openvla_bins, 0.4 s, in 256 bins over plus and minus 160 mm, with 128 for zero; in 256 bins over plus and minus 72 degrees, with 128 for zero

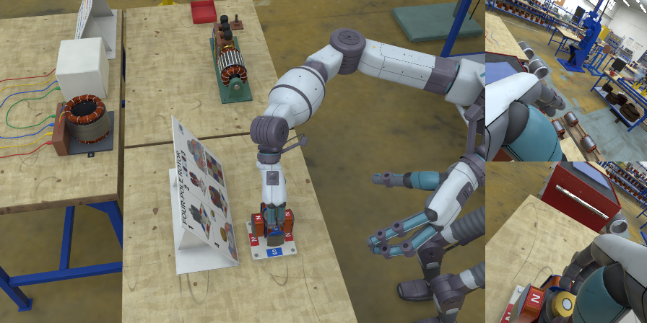R 93 148 1335, 0 64 77, -1 77 -64, 44, tips 21 26 153, 33 90 154, 9 90 154. L 250 88 832, -83 19 52, 21 -76 61, 119, tips 21 14 152, 30 -130 154, 6 -130 154. Base. Camera 1267, 0 -65 -76

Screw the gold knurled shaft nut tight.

128 127 128 128 82 74 94 128 128 128 128 128 128 128 128 128 128 128 128 128 128 128 255 128 128 128 128 128 128 128 128 128 128 128 128
